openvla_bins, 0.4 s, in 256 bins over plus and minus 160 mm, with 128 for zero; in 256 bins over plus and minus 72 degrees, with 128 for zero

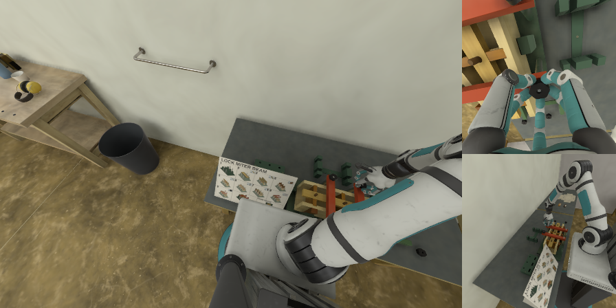R 649 152 772, 0 50 86, 99 -9 6, 29, tips 0 -22 146, 21 -9 146, 16 16 146, -11 20 146, -22 -4 145. Base. Camera 950, 0 -50 -86

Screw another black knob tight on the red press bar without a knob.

128 128 128 128 166 194 24 128 128 128 127 130 127 126 129 127 127 127 127 129 125 127 128 128 128
